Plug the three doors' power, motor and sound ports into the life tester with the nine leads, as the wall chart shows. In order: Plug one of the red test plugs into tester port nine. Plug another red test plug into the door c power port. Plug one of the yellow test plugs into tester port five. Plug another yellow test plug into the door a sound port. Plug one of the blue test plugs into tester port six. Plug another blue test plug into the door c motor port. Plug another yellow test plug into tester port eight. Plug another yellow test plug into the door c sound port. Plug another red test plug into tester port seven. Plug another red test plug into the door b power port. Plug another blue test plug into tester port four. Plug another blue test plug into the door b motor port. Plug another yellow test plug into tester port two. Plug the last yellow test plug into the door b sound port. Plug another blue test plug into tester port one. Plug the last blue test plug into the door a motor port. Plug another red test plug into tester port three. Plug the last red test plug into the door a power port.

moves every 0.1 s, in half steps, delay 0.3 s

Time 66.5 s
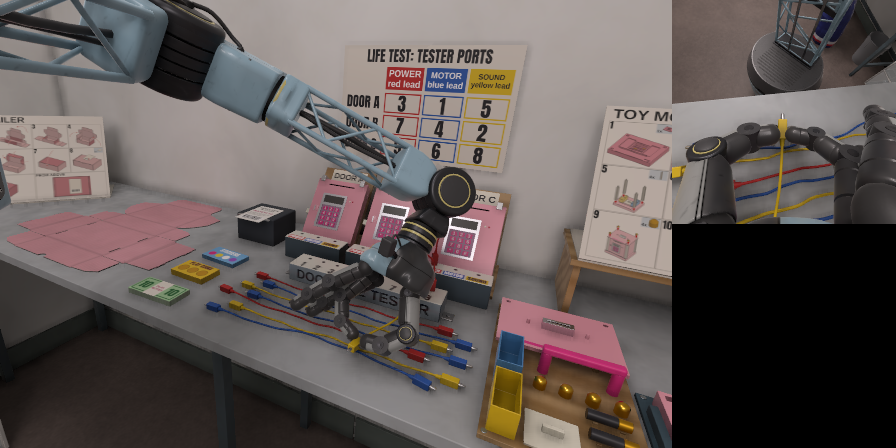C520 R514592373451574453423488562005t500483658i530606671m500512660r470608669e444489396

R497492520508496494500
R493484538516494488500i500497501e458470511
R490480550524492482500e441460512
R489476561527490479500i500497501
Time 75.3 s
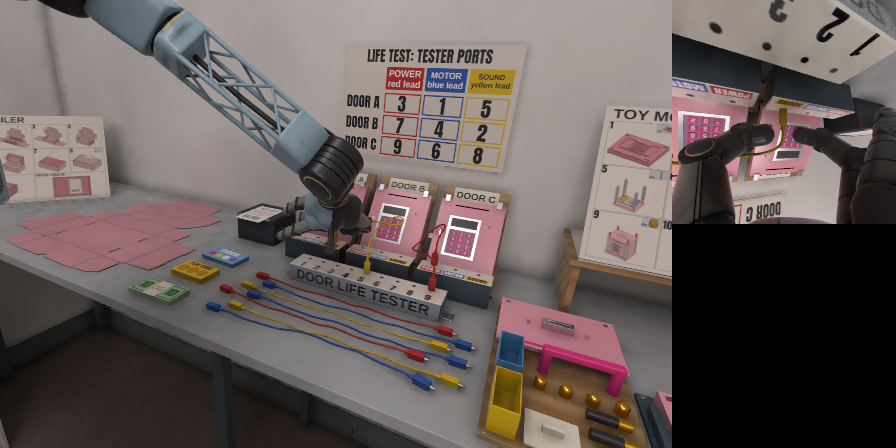C520 R504577455506569572401496511021t500477657i530621660m500521660r470621660e406459397

R500488490475528517500r500501499e496458488
R503486490476526518500
R503484488476526518500
R505478484479526521500
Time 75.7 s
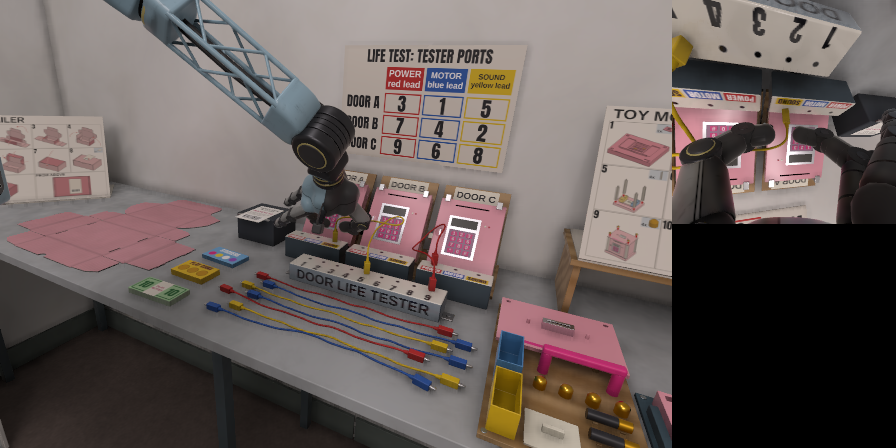C520 R504574452510581557406490531021t500477657i530625657m500521660r470624657e405448394

R505474476480526523500
R510464470483524523500
R509460466486522521500e516474491
R506464475492516516500e511484494
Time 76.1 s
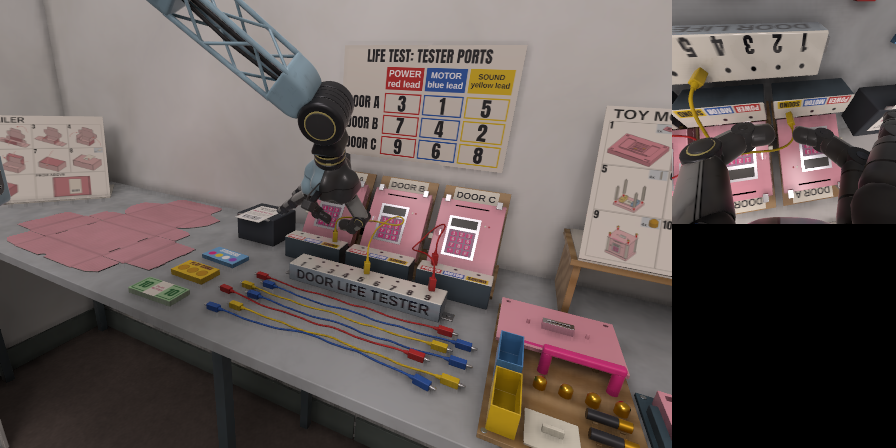C520 R504571449508590542416483551021t500477657i530625657m500521660r470625657e409440392

R504476485496508511500e509488496
R502488493
hold
hold
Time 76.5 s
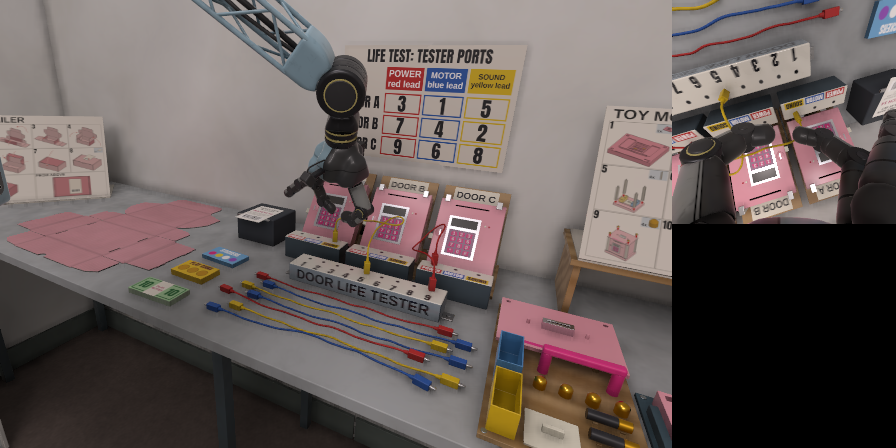C520 R506563443501594535427477564021t500477657i530625657m500521660r470625657e411436390

hold
hold
R492502493497504502500
R483508488492510506500
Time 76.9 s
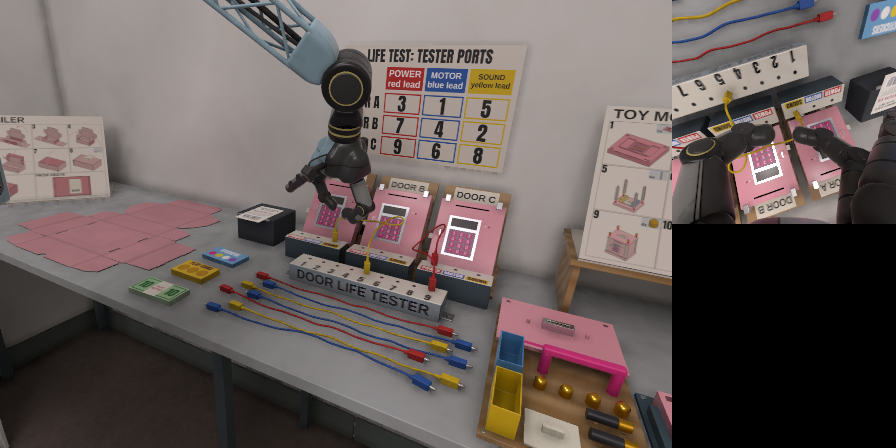C520 R506562442500594534427477565021t500477657i530625657m500521660r470625657e412435390

R470516477488516511500
R460522470484520515500
R452526463482522519500
R448526461482524519500
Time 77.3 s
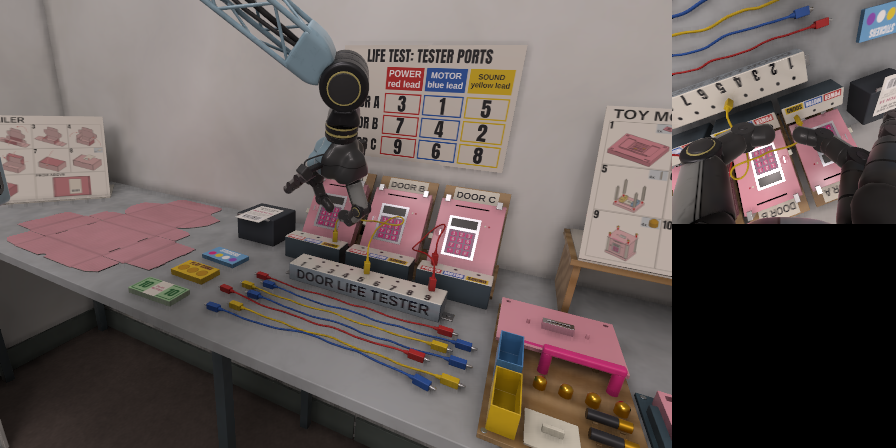C520 R502564440498596529433477570021t500477657i530625657m500521660r470625657e410436390

R450528460481526522500
R450528460483526523500e496516505
R453528461487526525500e505516506
R450528460487526525500
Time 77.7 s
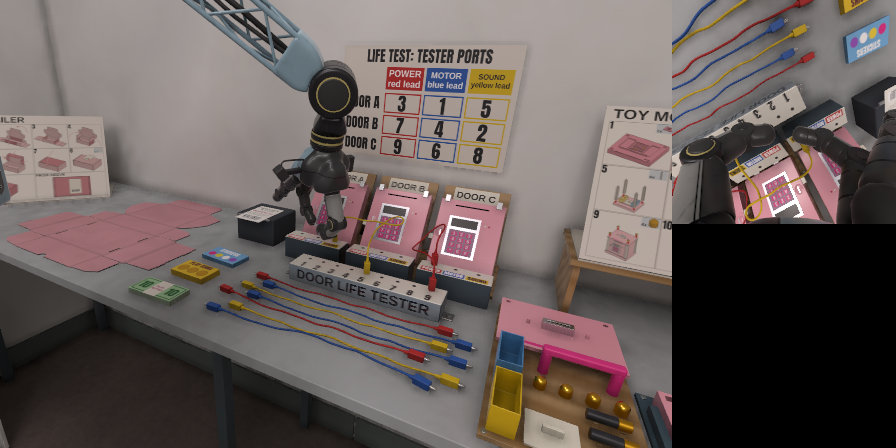C520 R493569433491598520448478582021t500477657i530625657m500521660r470625657e407437391

R451526459488526527500
R451528459491524527500
R453528461493524528500
R451528459493526528500
